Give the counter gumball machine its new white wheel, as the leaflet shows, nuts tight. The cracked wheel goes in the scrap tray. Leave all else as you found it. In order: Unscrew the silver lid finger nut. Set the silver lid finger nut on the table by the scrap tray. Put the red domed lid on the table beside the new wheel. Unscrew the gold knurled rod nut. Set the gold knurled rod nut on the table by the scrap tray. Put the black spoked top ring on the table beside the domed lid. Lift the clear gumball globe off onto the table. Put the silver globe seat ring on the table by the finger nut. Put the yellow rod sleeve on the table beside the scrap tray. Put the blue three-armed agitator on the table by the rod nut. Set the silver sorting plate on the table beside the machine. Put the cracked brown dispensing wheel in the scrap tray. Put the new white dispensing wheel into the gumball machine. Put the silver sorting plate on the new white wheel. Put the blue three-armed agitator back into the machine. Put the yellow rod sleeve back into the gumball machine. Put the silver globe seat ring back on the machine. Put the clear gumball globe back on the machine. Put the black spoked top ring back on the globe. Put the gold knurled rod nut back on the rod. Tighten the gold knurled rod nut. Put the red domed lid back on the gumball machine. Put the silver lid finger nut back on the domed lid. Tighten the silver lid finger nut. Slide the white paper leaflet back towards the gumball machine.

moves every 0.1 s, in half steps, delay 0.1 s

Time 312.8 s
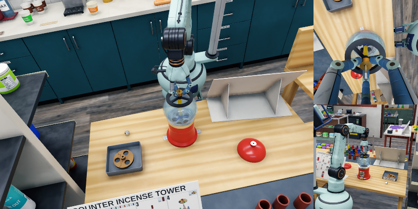C545 R504657426500600500566500575023t500482646i517509646m482511647e519577509

R500500500500610500500t500515493i480490488m520486488
R499500499500608500500t500516492i477489487m522485486
R499500499501608501500t500517491i476489486m523484485
R499500499501608501500
R499500499500610503500
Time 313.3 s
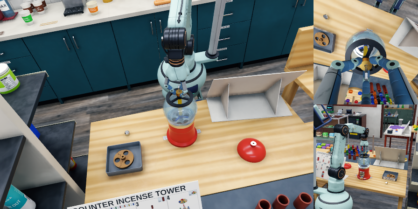C545 R504657426500600500599500483022t500482646i517508646m483512646e519577509

R499500499499610501500
R497500497499608501500
R497500497500608500500i475491486
R497500497501610501500
R496500499501610501500
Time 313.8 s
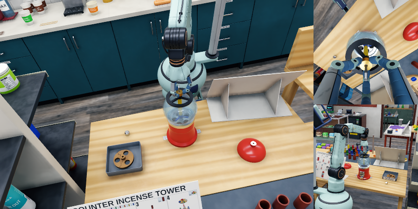C545 R504657426500600500537500407022t500482646i517508646m484511646e519577509

R496500499499608501500m521483486
R494500497499610501500
R494500497501610501500
R494500500501608501500
R494500500499610501500i475493486
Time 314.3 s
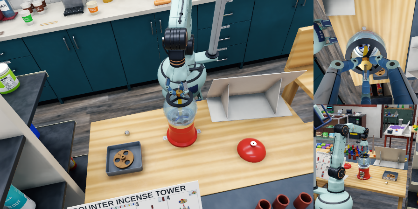C545 R505657425500600500440500420022t500481646i517508646m483510646e519577509

R494500500499610501500
R496500502501608501500
R496500502501610501500
R496500502501612501500
R494500503499610501500
